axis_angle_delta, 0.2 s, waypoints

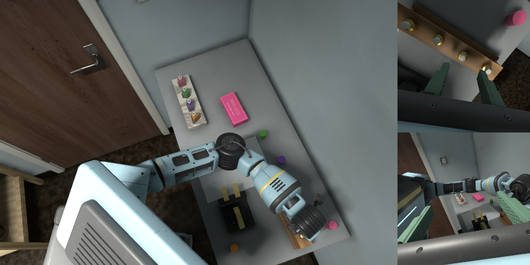R 379 -50 442, -15 99 -7, 99 15 -2, 110. L 573 224 125, 4 6 -100, 68 -73 -2, 50. Base. Camera 365 127 1171, -14 36 -92, 99 11 -11

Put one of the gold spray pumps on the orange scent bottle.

right position: 0.0 0.0 0.0
left position: 2.6 -2.6 -0.6; rotation: -0.76 0.55 -0.35 2.4
base: 0.0 0.0 0.0
